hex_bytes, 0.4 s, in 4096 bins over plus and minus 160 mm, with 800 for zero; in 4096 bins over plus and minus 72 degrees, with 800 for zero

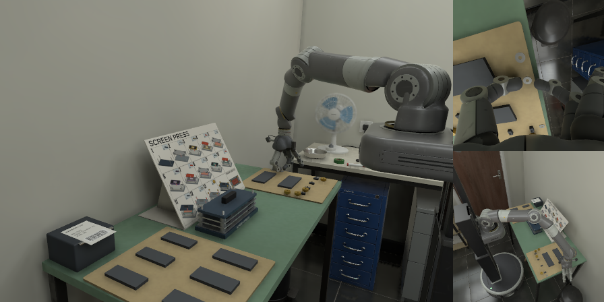R 278 468 1499, 0 100 0, 72 0 69, 20, tips 0 -23 158, 30 123 159, 0 20 160, -30 124 157. Base. Camera 481, 0 24 97, 100 -2 0

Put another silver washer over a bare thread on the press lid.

7FE805833800800800E968008487FA8008008008007BD7FC800800800800800800
